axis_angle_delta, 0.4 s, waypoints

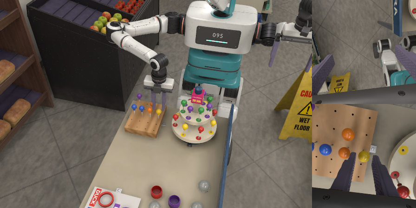R 422 -215 79, 0 0 -100, -2 100 0, 34. L 340 300 353, 0 0 -100, 0 -100 0, 128. Base. Camera 1386 25 1027, -71 -19 -68, -25 97 0

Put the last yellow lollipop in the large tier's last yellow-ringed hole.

right position: 0.1 0.1 -2.6; rotation: -0.30 -0.76 0.57 0.1
left position: 0.0 0.0 0.0
